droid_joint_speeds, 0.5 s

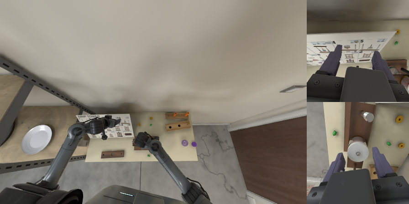R joints -2 -1 -51 96 -24 -96 -45, 244 83 226, 0 1 -100, 87 49 0, 63. L joints -26 31 10 124 -59 -58 73, 348 331 294, 42 0 -91, 0 -100 0, 69. Torso joints 688. Base. Head 11 66. Camera 218 11 1038, 40 8 -91, 19 -98 0

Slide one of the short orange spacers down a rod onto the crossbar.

[0.09, 0.12, 0.12, 0.13, 0.17, 0.16, 0.26, 0.58, 0.00, 0.00, 0.00, 0.00, 0.00, 0.00, 0.00, 0.27, 0.000, 0.000, 0.000, 0.000, 0.00, 0.00]
